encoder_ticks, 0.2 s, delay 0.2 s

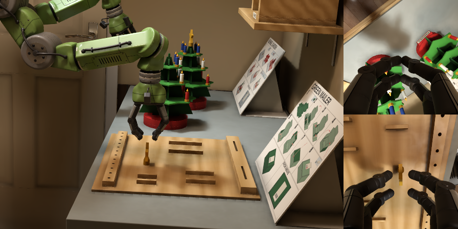R joints 28 -8 34 79 133 130 -54, 424 -380 101, 1 -1 -100, -94 35 -1, 26, tips 19 -21 146, 18 21 146, -18 20 146, -18 -20 146. L joints 0 -26 68 74 144 111 -3, 542 198 236, 42 0 -91, 76 55 35, 0, tips 18 7 146, 18 -6 146, -18 -7 146, -18 7 146. Torso joints 831. Base. Camera -77 -1837 578, 35 90 -26, 93 -35 6
2366,1956,2431,2942,3559,3529,1429,26,19,-21,146,18,21,146,-18,20,146,-18,-20,146,2050,1748,2826,2886,3688,3308,2019,0,18,7,146,18,-6,146,-18,-7,146,-18,7,146,831,0,0,2048

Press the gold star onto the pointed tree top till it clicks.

2364,1960,2423,2937,3563,3521,1435,26,19,-21,146,18,21,146,-18,21,146,-18,-21,146,2050,1748,2826,2886,3688,3309,2019,0,18,4,145,18,-3,145,-18,-3,144,-18,3,144,831,0,0,2048
